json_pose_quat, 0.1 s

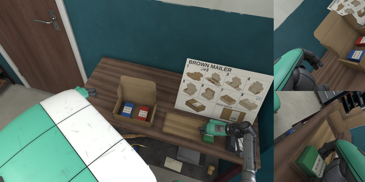R 525 -322 807, 36 8 -93, -15 99 3, 47, tips 15 13 124, 23 76 125, 6 75 125, -10 42 59, -22 41 53. L 429 282 953, 46 -7 -88, -77 46 -44, 43, tips 15 -17 124, 23 -75 125, 6 -76 125, -10 -40 66, -21 -39 60. Base. Camera -12 -122 1737, 57 21 -79, 33 -94 -1
{"right": {"position": [0.525, -0.322, 0.807], "rotation": [0.188, -0.071, 0.979, 0.028], "gripper": 0.047, "thumb": [0.015, 0.013, 0.124], "index": [0.023, 0.076, 0.125], "middle": [0.006, 0.075, 0.125], "ring": [-0.010, 0.042, 0.059], "little": [-0.022, 0.041, 0.053]}, "left": {"position": [0.429, 0.282, 0.953], "rotation": [0.185, -0.496, 0.834, -0.154], "gripper": 0.043, "thumb": [0.015, -0.017, 0.124], "index": [0.023, -0.075, 0.125], "middle": [0.006, -0.076, 0.125], "ring": [-0.010, -0.040, 0.066], "little": [-0.021, -0.039, 0.060]}, "base": [0.000, 0.000, 0.000]}

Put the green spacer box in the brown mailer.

{"right": {"position": [0.525, -0.320, 0.822], "rotation": [0.188, -0.072, 0.979, 0.029], "gripper": 0.032, "thumb": [0.016, 0.034, 0.120], "index": [0.023, 0.067, 0.124], "middle": [0.006, 0.068, 0.123], "ring": [-0.011, 0.043, 0.058], "little": [-0.021, 0.041, 0.053]}, "left": {"thumb": [0.015, -0.018, 0.124], "middle": [0.007, -0.075, 0.125], "little": [-0.021, -0.039, 0.059]}}
